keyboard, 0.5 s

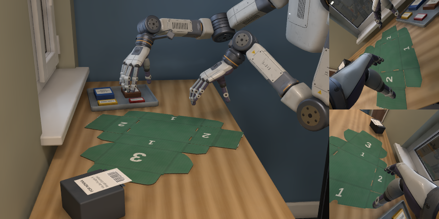R -89 445 1464, 4 100 -3, -50 0 -87, 96, tips 15 -12 123, 21 106 124, 4 106 125, -13 107 122, -28 104 102. L 153 463 1351, 0 100 0, 100 0 7, 96, tips 15 12 123, 21 -106 124, 4 -106 125, -13 -107 122, -28 -104 102. Base. Camera 579, 0 35 94, 100 0 0

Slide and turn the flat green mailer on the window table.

R> a14 r1 w6 i3 q1 j1
